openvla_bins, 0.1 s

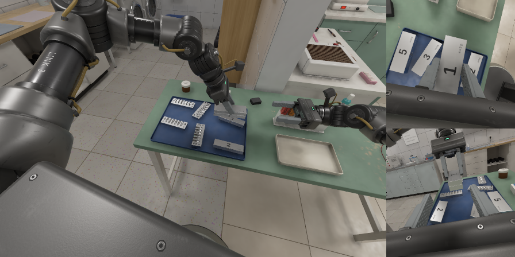R 307 -63 569, -99 -10 8, 13 -77 62, 68. L 144 -82 594, 54 59 60, -14 77 -62, 39. Camera 564, 0 -63 -78

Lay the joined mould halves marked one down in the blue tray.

128 128 128 128 128 128 157 132 141 137 128 128 128 0
